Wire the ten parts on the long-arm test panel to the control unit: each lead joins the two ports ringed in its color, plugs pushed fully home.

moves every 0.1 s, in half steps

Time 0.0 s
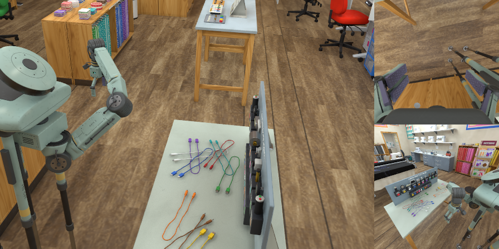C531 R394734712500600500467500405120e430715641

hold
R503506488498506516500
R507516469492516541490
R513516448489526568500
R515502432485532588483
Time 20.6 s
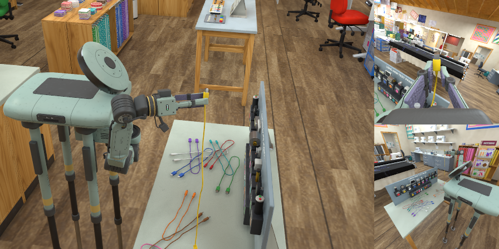C531 R514647526596500528527471408016e441725551

hold
hold
hold
hold
hold
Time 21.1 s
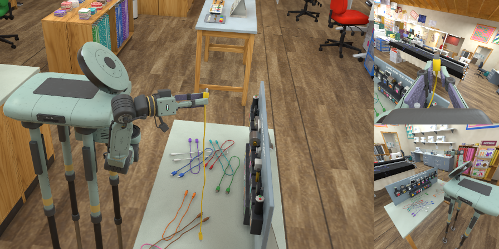C531 R514647526596500528527471408016e441725551

hold
hold
hold
hold
hold
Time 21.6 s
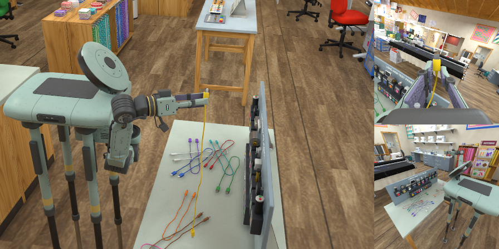C531 R514647526596500528527471408016e441725551

hold
hold
hold
hold
hold
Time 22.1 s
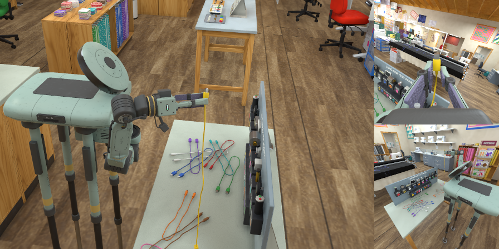C531 R514647526596500528527471408016e441725551

hold
hold
hold
hold
hold
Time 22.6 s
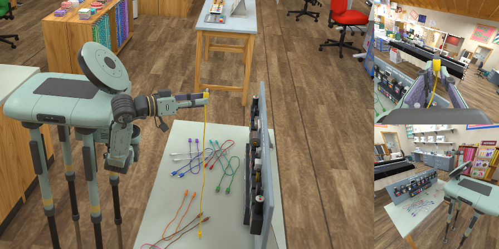C531 R514647526596500528527471408016e441725551

hold
hold
hold
hold
hold
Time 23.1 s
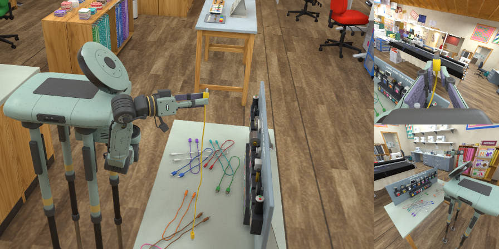C531 R514647526596500528527471408016e441725551

hold
hold
hold
hold
hold
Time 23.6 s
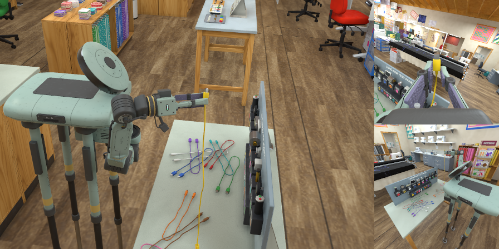C531 R514647526596500528527471408016e441725551

hold
hold
hold
hold
hold
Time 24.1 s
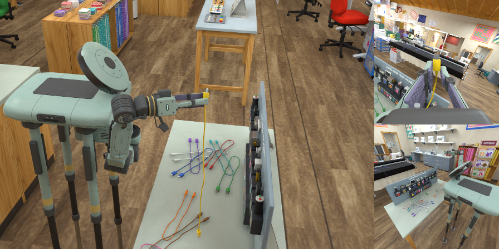C531 R514647526596500528527471408016e441725551

hold
hold
hold
hold
hold
